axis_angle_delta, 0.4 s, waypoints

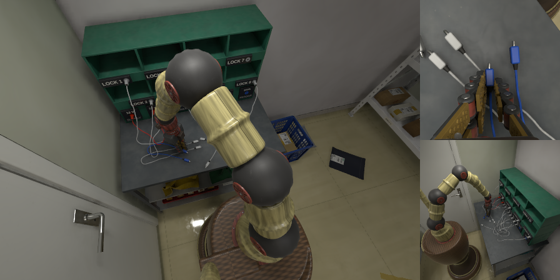R 509 204 828, -9 -11 -99, -79 62 0, 12. Base. Camera 43 178 1695, 48 -13 -87, -26 -97 0

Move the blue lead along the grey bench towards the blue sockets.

position: -2.8 -2.5 15.0; rotation: -0.12 0.07 0.99 15.4; gripper: 0.0
base: 0.0 0.0 0.0
